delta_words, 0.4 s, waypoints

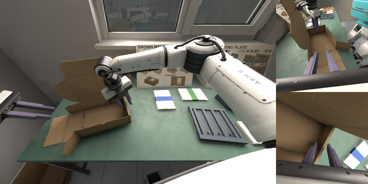R -65 418 328, 19 97 12, 79 -23 57, 39. L -396 358 235, 84 51 16, 16 4 -99, 30. Base. Head -16 44. Camera 1205, 0 69 72, 100 0 0

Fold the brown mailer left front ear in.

R down 12 near 5 tipnear 5 cw 18 tipleft 12 close 39 L right 78 up 3 near 73 tipnear 1 cw 6 tipleft 15 close 30 B500500500 E501500
